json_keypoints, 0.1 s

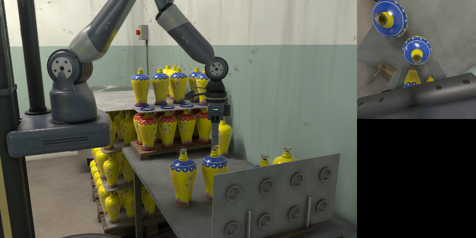R 473 -213 211, 0 0 -100, 47 89 0, 47. Base. Camera 25 -1059 504, 35 91 -23, 93 -36 -1
{"arm": {"points": [473.2, -213.0, 331.1, 457.4, -243.2, 211.2, 488.8, -183.5, 211.0]}, "base": [0.0, 0.0, 0.000]}

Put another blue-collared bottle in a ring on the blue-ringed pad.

{"arm": {"points": [473.1, -213.0, 326.2, 457.2, -243.1, 206.3, 488.6, -183.4, 206.1]}, "base": [0.0, 0.1, 0.000]}
